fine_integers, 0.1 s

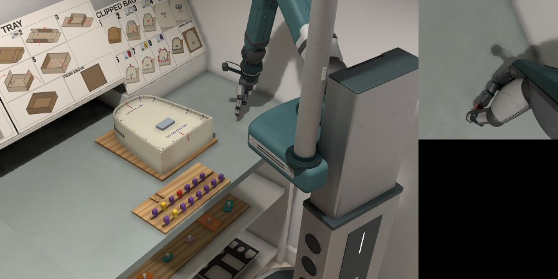R 486 -58 832, -29 40 -87, 65 -58 -49, 8, tips 22 15 126, 20 36 109, 5 40 64. Base. Camera -830 993 1979, 65 -46 -60, -57 -82 1
48637,-5823,83221,-24177,-10397,1597,828,2237,1488,12588,2006,3618,10929,546,4015,6384,0,0,0

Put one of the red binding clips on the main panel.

48657,-5847,83330,-24177,-10397,1599,0,2281,1942,12560,2007,3365,10747,543,4011,6387,0,0,-1
